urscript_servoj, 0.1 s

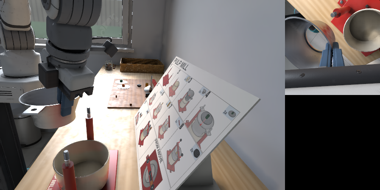R joints 50 40 88 -2 72 -96, 392 -405 1033, -25 24 -94, 69 -63 -34, 2. Torso joints 591. Base. Camera 541 -743 1202, 7 93 -36, 100 -5 6
servoj([0.8680, 0.6997, 1.5403, -0.0369, 1.2514, -1.6777])
rq_move(250)
set_torso([0.591])
set_base([0.000, 0.000, 0.0000])

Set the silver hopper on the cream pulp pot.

servoj([0.8837, 0.8148, 1.3193, -0.0446, 1.3555, -1.6931])
rq_move(255)
set_base([0.000, 0.000, -0.0002])
